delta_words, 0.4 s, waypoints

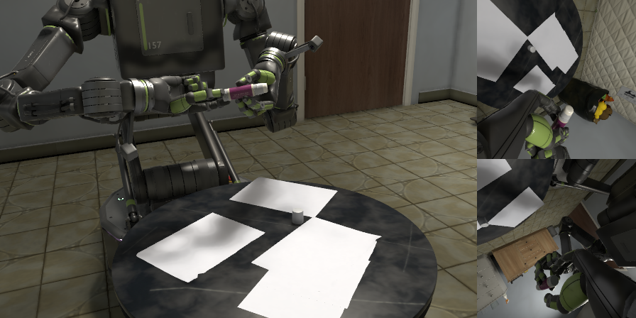R -46 198 875, 99 -14 -4, 9 37 92, 45, tips 15 17 124, 23 77 126, 6 77 125, -10 40 66, -22 39 60. L 0 195 882, -59 -19 -78, -11 -94 32, 16, tips 15 -31 124, 24 -61 126, 7 -62 125, -10 -43 56, -22 -42 51. Camera 869, -2 35 94, 100 5 0

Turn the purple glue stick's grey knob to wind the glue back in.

R left 3 up 3 away 1 cw 1 tipleft 6 close 20t500514500i500486500m500487500r499500500l500500499 L right 1 away 1 close 15t504467485i497518493m498516492r500501500l501500501
